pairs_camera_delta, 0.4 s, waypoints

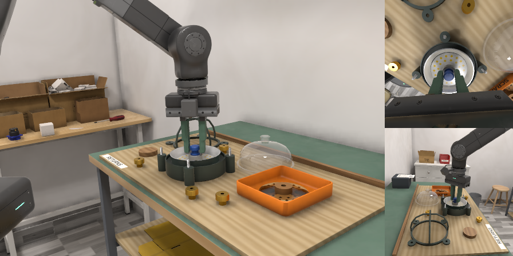R 6 42 788, 5 97 24, 98 0 -20, 24. Camera 298, -5 -97 -24

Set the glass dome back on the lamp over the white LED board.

position x=+0 y=-7 z=-2 rotation rx=+0.1 ry=+0.0 rz=+0.0 grip=+12
